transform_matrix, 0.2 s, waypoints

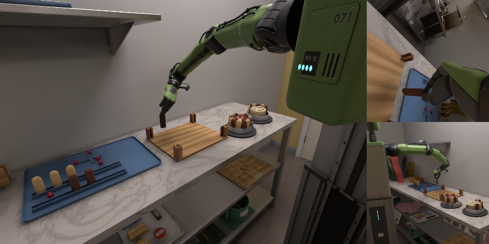R 317 -623 1005, 57 -6 -82, 11 99 0, 0, tips 16 36 124, 17 57 125, 6 45 63, -10 43 56. Base. Camera 422 254 1323, -21 -89 -39, -97 24 -3
matrix: -0.814 0.106 0.571 0.317 0.086 0.994 -0.063 -0.623 -0.574 -0.002 -0.819 1.005; gripper: 0.000; thumb: 0.016 0.036 0.124; index: 0.017 0.057 0.125; middle: 0.006 0.045 0.063; ring: -0.010 0.043 0.056
base: 0.000 0.000 0.000

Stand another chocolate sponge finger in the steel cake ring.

matrix: -0.814 0.107 0.570 0.317 0.085 0.994 -0.065 -0.622 -0.574 -0.004 -0.819 1.005; thumb: 0.017 0.045 0.122; index: 0.018 0.049 0.122; middle: 0.006 0.045 0.062
base: -0.089 0.014 -0.322
